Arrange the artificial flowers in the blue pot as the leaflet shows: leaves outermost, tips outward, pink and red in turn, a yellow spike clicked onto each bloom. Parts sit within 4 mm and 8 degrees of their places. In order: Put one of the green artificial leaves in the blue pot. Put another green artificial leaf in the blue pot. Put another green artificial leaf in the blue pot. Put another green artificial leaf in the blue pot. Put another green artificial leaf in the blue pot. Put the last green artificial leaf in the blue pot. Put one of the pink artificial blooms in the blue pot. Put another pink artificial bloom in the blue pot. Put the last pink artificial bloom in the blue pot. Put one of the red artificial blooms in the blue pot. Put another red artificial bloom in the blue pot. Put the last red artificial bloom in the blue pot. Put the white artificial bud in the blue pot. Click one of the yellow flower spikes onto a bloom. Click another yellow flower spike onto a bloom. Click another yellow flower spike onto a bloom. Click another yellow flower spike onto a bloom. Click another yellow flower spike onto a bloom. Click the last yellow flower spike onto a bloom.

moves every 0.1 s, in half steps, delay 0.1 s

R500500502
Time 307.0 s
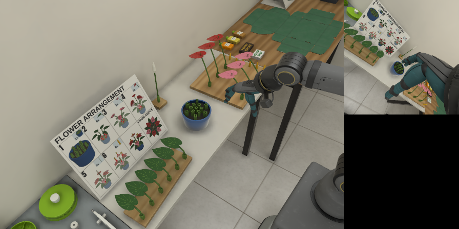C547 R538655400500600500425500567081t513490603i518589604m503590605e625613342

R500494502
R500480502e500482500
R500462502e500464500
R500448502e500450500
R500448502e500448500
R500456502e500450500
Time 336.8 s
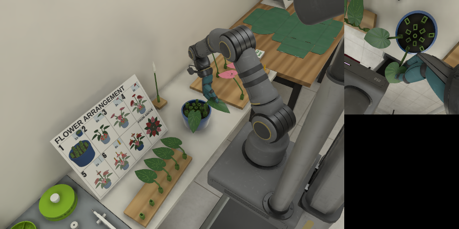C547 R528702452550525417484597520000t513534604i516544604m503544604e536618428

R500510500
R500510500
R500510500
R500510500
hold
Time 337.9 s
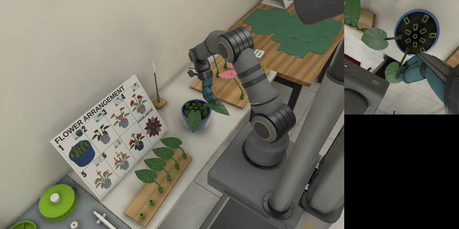C547 R528705452549525417484597520000t513534604i516544604m503544604e535620430

R500532500
R500530502
R500520502
hold
hold
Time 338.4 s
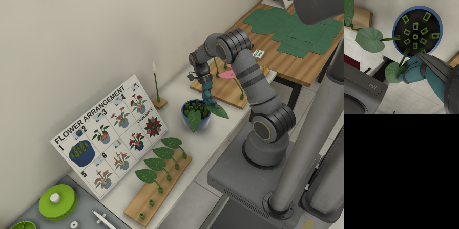C547 R528710452549525417484597519000t513534604i516544604m503544604e534623432

R500500500
hold
Rt500501499i501500500m501500500
Rt500501500m501500500
R501500504t500499500i500501500m500501500
R512498520
R521494537t500499500i499502500m499502500
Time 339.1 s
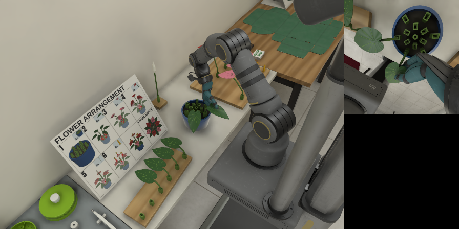C547 R528711452549525417484597520000t513532605i517545604m504545604e534623432

R532490552t500498500i499502500m499503500
R533484559t500494500i500506500m500506500
R529476556t500492500i501507501m500507501
R522466547t500494500m500506501
R507456527500494500500i501504501m500504501
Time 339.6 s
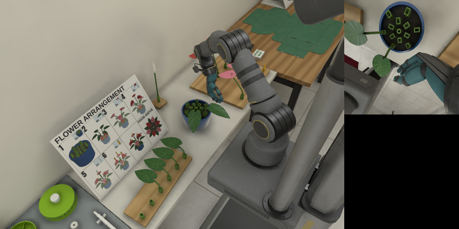C547 R534707463549525417484597520013t512526605i516552605m503551604e536626436

R489450505500488498500i501502500
R464452469502470496500
R443460438505454493500
R427470412505438493500
R422480399505430493500
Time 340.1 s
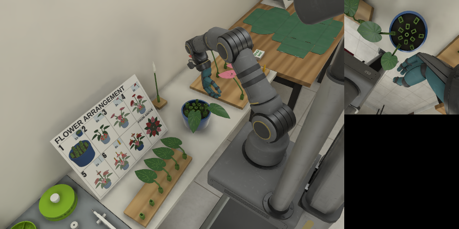C547 R527698457568525432482597518017t512524605i518554605m503554605e534619428

R422488397503426494500
R426494400501426496500
R430498404499426496500
R433500407496426498500
R433504407496424499500
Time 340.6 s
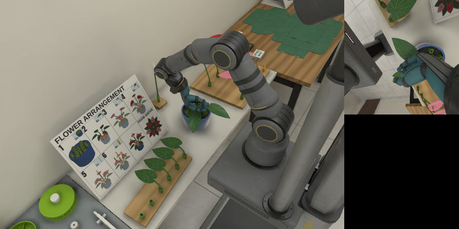C547 R512696437595523479478597508017t512524605i518554605m503554605e528615413

R434506405494420499500
R432508404494418499500
R434510405494418501500
R433512407494418501500
R435514409492418501500
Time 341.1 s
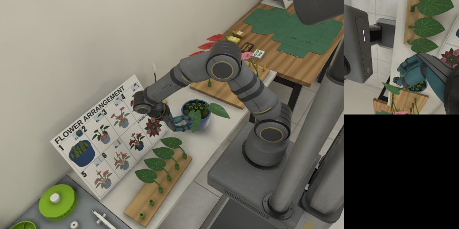C547 R498698419590523536479597490017t512524605i518554605m503554605e522615402

R437514409492418501500
R437516411492416503500
R439518411492416503500
R441518414494416503500
R443520414494418501500
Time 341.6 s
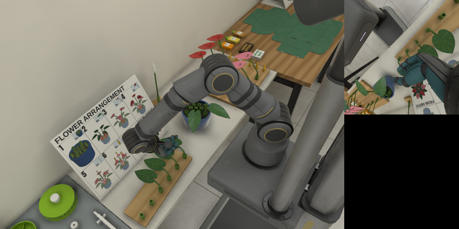C547 R483702401552527581489596474017t512524605i518554605m503554605e518618392

R443520414494416503500
R445524412494416503500
R449526413496416503500
R452528415498418502500
R456528418500418502500
